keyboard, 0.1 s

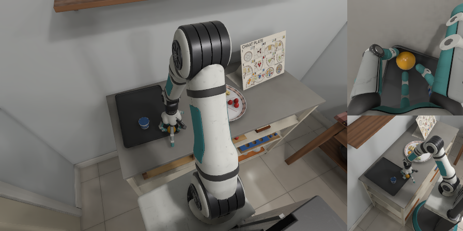R -11 776 514, 0 100 0, -97 0 26, 56, tips 0 -36 146, 113 -36 129, 21 29 147, -21 29 146, -113 -37 129. Base. Camera 1639, 0 79 61, 100 0 0

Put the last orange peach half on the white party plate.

> x8 thumb 0 1 0 middle -1 -1 0
